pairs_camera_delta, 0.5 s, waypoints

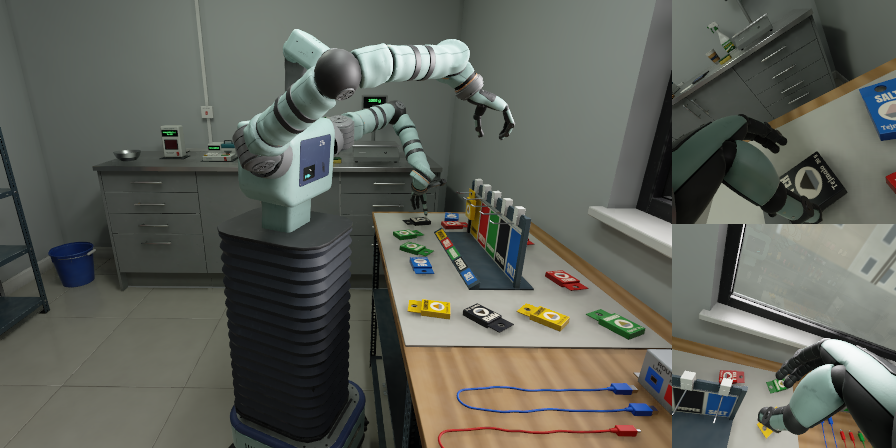R 375 -219 957, 17 79 59, 90 12 -41, 34, tips 12 16 104, 18 63 105, 3 63 105. L 345 -59 1609, 23 89 39, 24 34 -91, 71, tips 12 3 105, 18 -81 105, 3 -81 105. Base. Camera 538, 0 -94 -33

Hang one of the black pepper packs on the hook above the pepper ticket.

R: position x=+0 y=+0 z=+0 rotation rx=+0.0 ry=+0.0 rz=-0.1 thumb thumb_x=+0 thumb_y=+0 thumb_z=+0 index index_x=+0 index_y=+0 index_z=+0 middle middle_x=+0 middle_y=+0 middle_z=+0 | L: position x=+1 y=+17 z=+7 rotation rx=+0.1 ry=+0.5 rz=+0.2 grip=-1 thumb thumb_x=+0 thumb_y=+0 thumb_z=+0 index index_x=+0 index_y=+0 index_z=+0 middle middle_x=+0 middle_y=+0 middle_z=+0 | base forward=+0 left=+0 turn_left=+0.0
